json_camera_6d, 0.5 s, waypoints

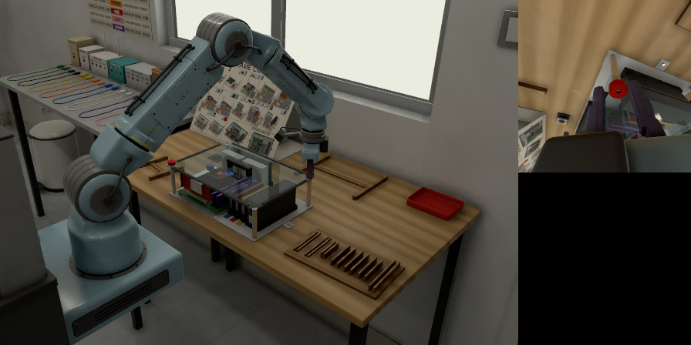R 141 -10 1375, 0 89 46, -17 46 -87, 28. Base. Camera 742, 0 -89 -46
{"arm": {"position": [0.141, -0.010, 1.375], "rotation": [0.986, 0.079, -0.147, -0.167, 0.457, -0.874], "gripper": 0.028}, "base": [0.000, 0.000, 0.000]}

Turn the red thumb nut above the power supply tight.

{"arm": {"position": [0.129, -0.007, 1.371], "rotation": [0.564, -0.382, 0.732, 0.826, 0.265, -0.498], "gripper": 0.028}, "base": [0.000, 0.000, 0.000]}
